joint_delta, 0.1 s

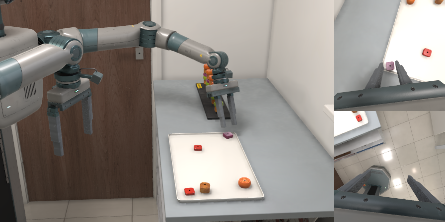R joints 107 44 -87 121 -72 96 -101, 486 -191 1075, 0 0 -100, 0 -100 0, 128. L joints 91 57 -102 71 -74 58 -30, 745 475 885, 31 -25 -92, -63 -78 0, 41. Torso joints 673. Base. Camera 1161 -1058 1644, -37 83 -41, 91 41 0

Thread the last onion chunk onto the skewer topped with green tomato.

L495496502495502497488500 B500500500
